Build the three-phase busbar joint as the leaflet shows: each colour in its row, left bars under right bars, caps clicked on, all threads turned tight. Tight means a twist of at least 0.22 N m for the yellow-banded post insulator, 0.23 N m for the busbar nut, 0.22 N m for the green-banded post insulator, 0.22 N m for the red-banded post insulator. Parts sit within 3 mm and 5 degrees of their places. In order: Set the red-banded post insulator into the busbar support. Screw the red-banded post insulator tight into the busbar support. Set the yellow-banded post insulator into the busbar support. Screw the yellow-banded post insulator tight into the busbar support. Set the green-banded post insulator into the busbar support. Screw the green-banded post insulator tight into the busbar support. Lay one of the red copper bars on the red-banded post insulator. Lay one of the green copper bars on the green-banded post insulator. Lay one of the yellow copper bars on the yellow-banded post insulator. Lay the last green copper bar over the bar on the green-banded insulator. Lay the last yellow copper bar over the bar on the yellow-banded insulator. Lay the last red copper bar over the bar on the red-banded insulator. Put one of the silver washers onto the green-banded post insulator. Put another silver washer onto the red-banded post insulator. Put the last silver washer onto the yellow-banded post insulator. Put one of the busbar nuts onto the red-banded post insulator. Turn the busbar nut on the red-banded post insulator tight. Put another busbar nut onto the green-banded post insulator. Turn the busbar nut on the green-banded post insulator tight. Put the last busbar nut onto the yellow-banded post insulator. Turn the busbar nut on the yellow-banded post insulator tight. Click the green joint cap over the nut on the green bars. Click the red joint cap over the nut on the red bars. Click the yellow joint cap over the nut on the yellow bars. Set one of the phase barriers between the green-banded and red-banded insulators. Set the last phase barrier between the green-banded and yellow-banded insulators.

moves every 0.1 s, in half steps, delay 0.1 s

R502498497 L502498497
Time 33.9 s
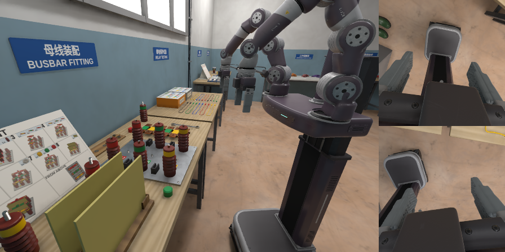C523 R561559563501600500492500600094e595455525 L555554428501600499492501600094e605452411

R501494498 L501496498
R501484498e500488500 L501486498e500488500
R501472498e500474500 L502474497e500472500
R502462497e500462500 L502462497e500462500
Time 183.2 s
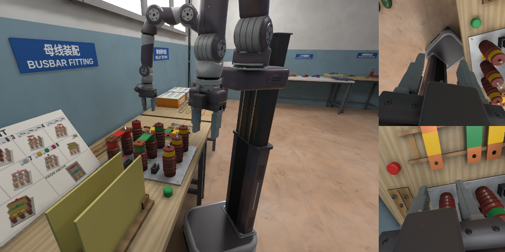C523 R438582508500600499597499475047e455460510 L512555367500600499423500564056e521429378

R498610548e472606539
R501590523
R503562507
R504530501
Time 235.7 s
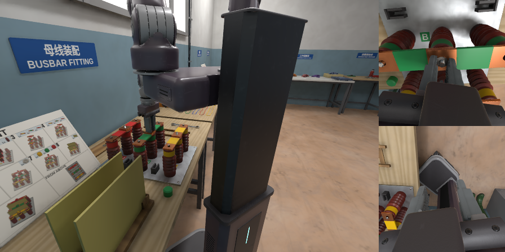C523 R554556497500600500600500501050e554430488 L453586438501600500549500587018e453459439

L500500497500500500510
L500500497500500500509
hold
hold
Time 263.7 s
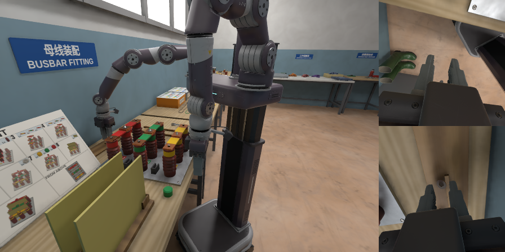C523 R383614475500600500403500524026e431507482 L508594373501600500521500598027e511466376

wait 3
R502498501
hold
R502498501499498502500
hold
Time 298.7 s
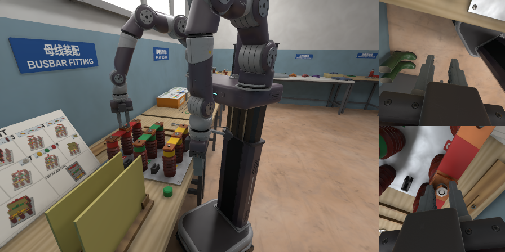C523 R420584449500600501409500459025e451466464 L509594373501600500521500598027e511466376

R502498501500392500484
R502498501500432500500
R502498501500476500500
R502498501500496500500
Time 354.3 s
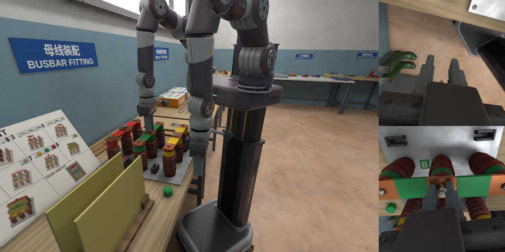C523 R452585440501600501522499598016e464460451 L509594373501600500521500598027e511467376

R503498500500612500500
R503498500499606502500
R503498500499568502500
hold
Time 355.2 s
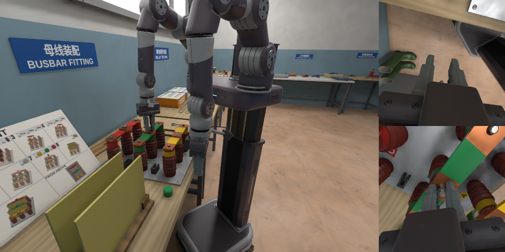C523 R452585440500600501585499552026e464460451 L509594373501600500521500598027e511467376

hold
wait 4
R500500503
hold
hold
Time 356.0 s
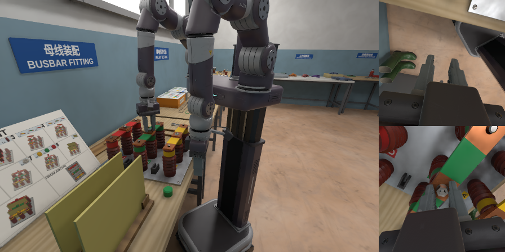C523 R452585440500600501586499551025e464460451 L509594373501600500521500598027e511467376

hold
R502482504
R498466506500498500500
R480460520500490500500
R460466538500478500500
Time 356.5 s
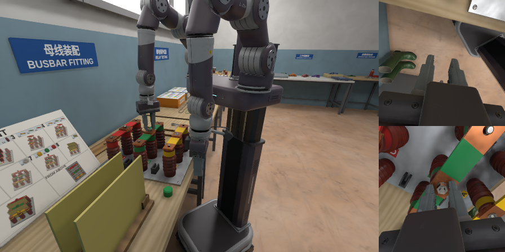C523 R452581440500600501586499552025e465457452 L508594373501600500521500598027e511467376

R439474554500448500500
R425482567500418500500
R425488567500400500500
R431494561500392500500
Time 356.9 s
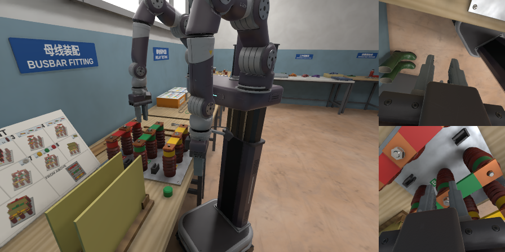C523 R440576451500600500561500579025e460453463 L509594373501600500521500598027e511467376

R435496559502388501500
R435498559502390501500
R435500559500388503500
R435504559500388503500
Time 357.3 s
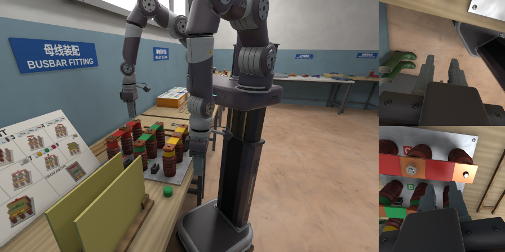C523 R425575463501600500485500599025e452454474 L509594373501600500521500598027e511467376

R433510558502390501500
R435516556502390501500
R439526554500388503500
R443536552502390504500
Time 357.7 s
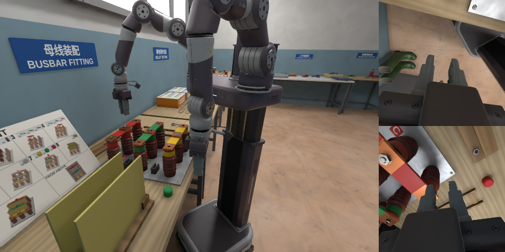C523 R411577476501600500417501556025e445460483 L508594373501600500521500598027e511467376

R448548549502390504500
R454558543500388503500
R460568535500388503500
R468578527500392503500
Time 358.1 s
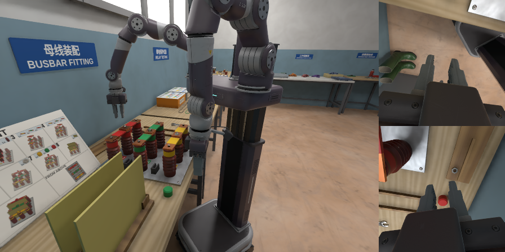C523 R400587486501600499403501477025e437472490 L508594373501600500521500598027e511466376

R480592520502404504500
R488600513502422504500
R495582506500452503500
R500556503500478503500
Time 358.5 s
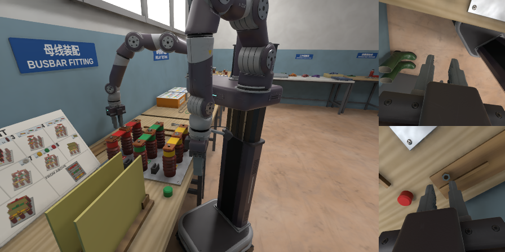C523 R394606491501600500441500419025e432490492 L508594373501600500521500598027e511466376

R503528500
hold
R504500498
hold
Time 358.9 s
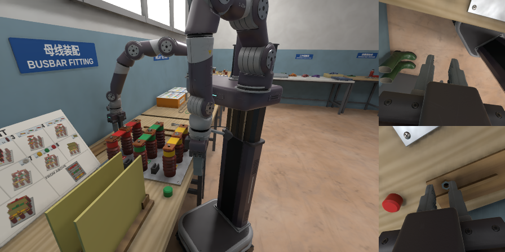C523 R394614491500600500449500414025e431497492 L508594373501600500521500598027e511466376

hold
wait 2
R501498498
hold
hold
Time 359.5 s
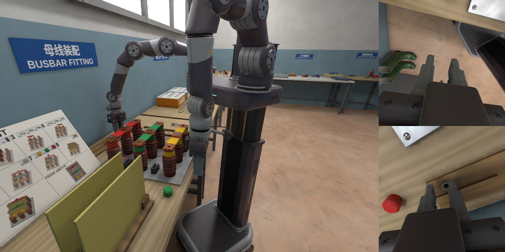C523 R394614491500600500449500414025e431498492 L508594373501600500521500598027e511467376

hold
R501508496500502500500
R499518492
R500522493500502500500
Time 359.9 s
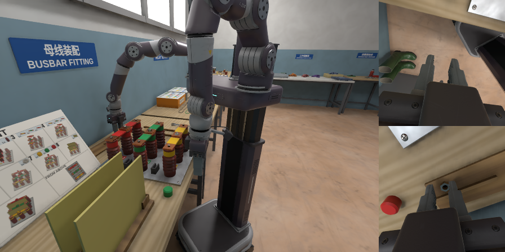C523 R393616490500600500448500414025e431499492 L508594373501600500521500598027e511466376

R502520497
R501516498
R503514500
hold
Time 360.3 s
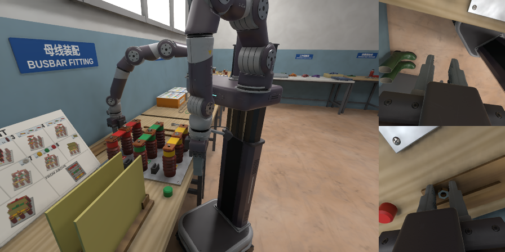C523 R393620489500600500448500415025e431504491 L508594373501600500521500598027e511466376

R503500500
R503498500500500500484
hold
hold
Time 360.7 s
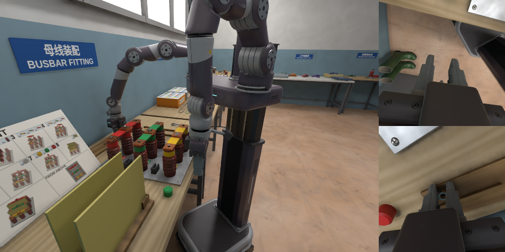C523 R393621489500600500448500415016e431505491 L508594373501600500521500598027e511466376

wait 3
R502476501
R503450500
R507418497
R512392497
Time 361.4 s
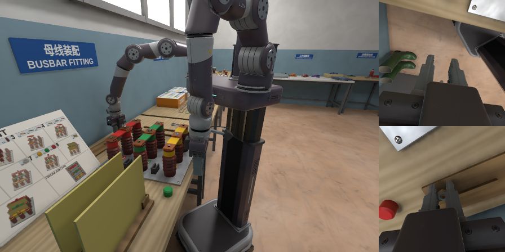C523 R393618489500600500448500415016e431500491 L508594373501600500521500598027e511466376

R526376492
R542376486
R562388478
R581404472
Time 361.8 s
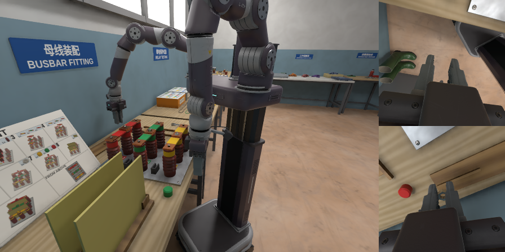C523 R398592488499600500448499415016e436476490 L508594373501600500521500598027e511467376

R603430466
R618456459
R623478456
R624492454
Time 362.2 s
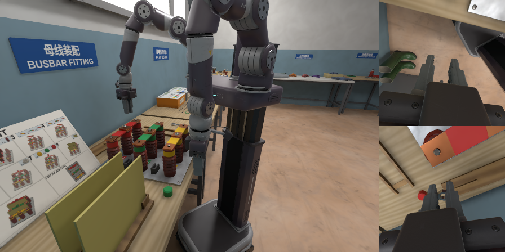C523 R419576481499600500448500415016e449456485 L509594373501600500521500598027e511467376

R618498452500492497500
R612498450500480497500
R607498444498450499500
R606498438500418500500
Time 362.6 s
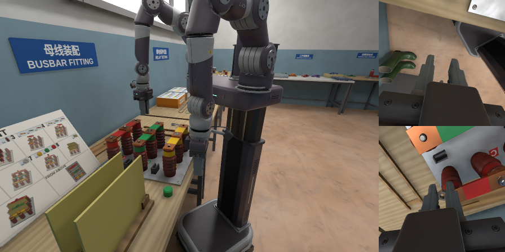C523 R443576470500600500453500411016e458451476 L508594373501600500521500598027e511467376

R605498430501400498500
R601498422500396500500
R598502418500394500500
R596506419498394499500
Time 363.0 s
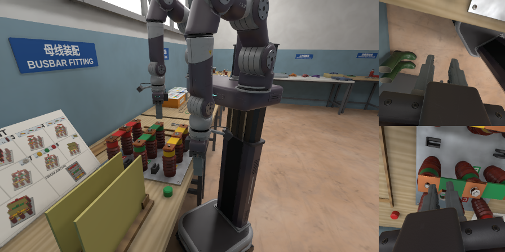C523 R465575455500600500519500402016e473449462 L508594373501600500521500598027e511467376

R587512424498408499500
R575518433498428499500
R556520454498456499500
R536520474498482499500
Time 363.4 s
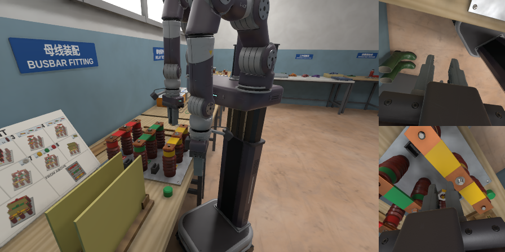C523 R482576437499600501576501435016e487450447 L509594373501600500521500598027e511467376

R517514490498494499500
hold
hold
hold
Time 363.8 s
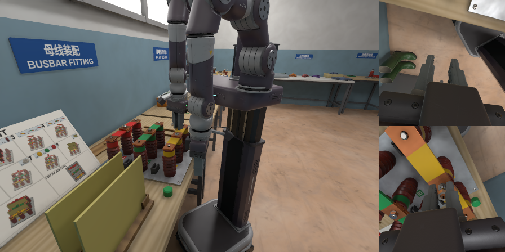C523 R487579434500600500581500442016e490453442 L509594373501600500521500598027e511467376

hold
R503498502
R502504501
R500514500
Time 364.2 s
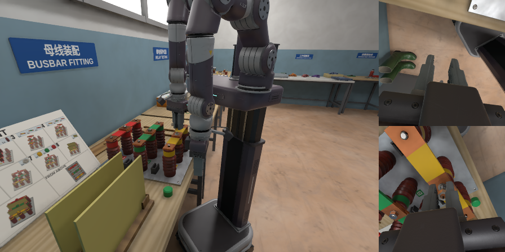C523 R487579433500600500581500442016e490453442 L509594373501600500521500598027e511467376

R500520500
R502518501
R503512502
hold
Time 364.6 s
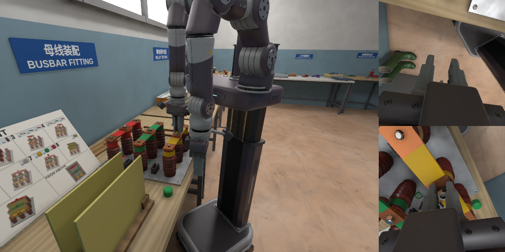C523 R486583433500600500581500441016e490457441 L508594373501600500521499598027e511467376

hold
hold
R506502499500548500500
R505502496500598500500
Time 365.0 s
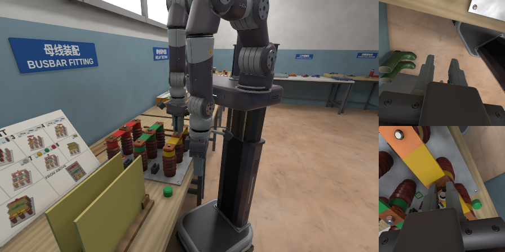C523 R486583433500600500579500438016e490457442 L509594373501600500521500598027e511467376

R505502494500618500500
R505502494500620500500e506506505 Le498500499
R503502492500620500500
R500502493500618500500
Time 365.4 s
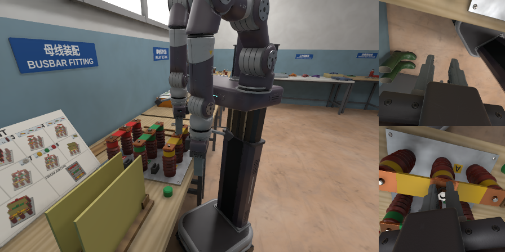C523 R488583431500600500504500400016e491457442 L509594373501600500521500598027e511467376

R499502492500620500500
R496502492500620500500
R495502494500620500500
R494502495498620499500
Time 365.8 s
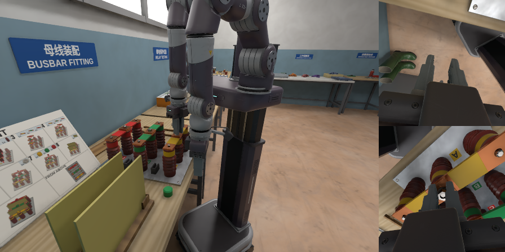C523 R487583429500600500433500425016e490457438 L509594373501600500521499598027e511467376

R492502497498620499500e492502501
R491500499500620500500e490504500
R492500501500622500500e490504500
R492500504500620500500e492504504
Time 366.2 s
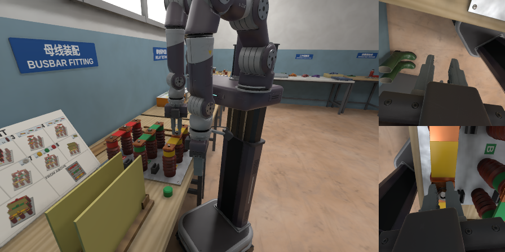C523 R485583428501600500400501504016e489457437 L509594373501600500521499598027e511466376

R493500507498618499500e491502506
R494500508498620499500e491502506
R496500509500620500500e494502505
R497500510500620500500e495502506
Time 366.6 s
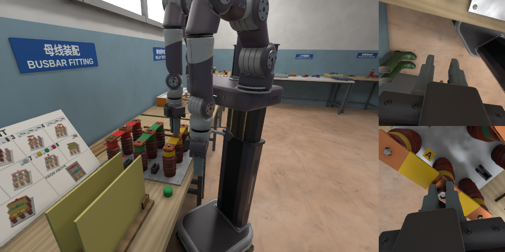C523 R484583429501600499450501587016e487457438 L509594373501600500521500598027e511467376

R499500512498620499500
R502500511498618499500
R503500510500618500500e503500507
R505500511500618500500
